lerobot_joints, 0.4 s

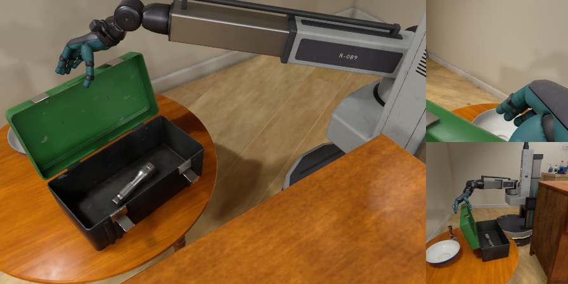R joints -54 97 267 9 -47 40, 539 764 331, -24 56 -80, 92 39 0, 86, tips 15 -3 122, 21 97 121, 4 98 123, -12 99 119, -28 97 101. Torso joints 316. Camera -362 917 937, 58 -39 -71, -55 -84 1
{"j1.pos": -53.6, "j2.pos": 97.4, "j3.pos": 266.7, "j4.pos": 8.7, "j5.pos": -47.4, "j6.pos": 40.4, "grip.pos": 92, "thumb_x.pos": 15.0, "thumb_y.pos": -3.2, "thumb_z.pos": 122.1, "index_x.pos": 21.0, "index_y.pos": 97.4, "index_z.pos": 121.0, "middle_x.pos": 4.3, "middle_y.pos": 98.3, "middle_z.pos": 122.9, "ring_x.pos": -12.4, "ring_y.pos": 98.8, "ring_z.pos": 119.4, "little_x.pos": -28.3, "little_y.pos": 96.5, "little_z.pos": 101.2, "t1.pos": 316.3}

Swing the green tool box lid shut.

{"j1.pos": -55.1, "j2.pos": 95.6, "j3.pos": 247.4, "j4.pos": 7.4, "j5.pos": -42.7, "j6.pos": 40.6, "grip.pos": 92, "thumb_x.pos": 15.1, "thumb_y.pos": -3.2, "thumb_z.pos": 122.1, "index_x.pos": 20.9, "index_y.pos": 97.1, "index_z.pos": 121.0, "middle_x.pos": 4.3, "middle_y.pos": 98.5, "middle_z.pos": 122.9, "ring_x.pos": -12.3, "ring_y.pos": 98.2, "ring_z.pos": 119.4, "little_x.pos": -28.3, "little_y.pos": 96.8, "little_z.pos": 101.0, "t1.pos": 316.3}
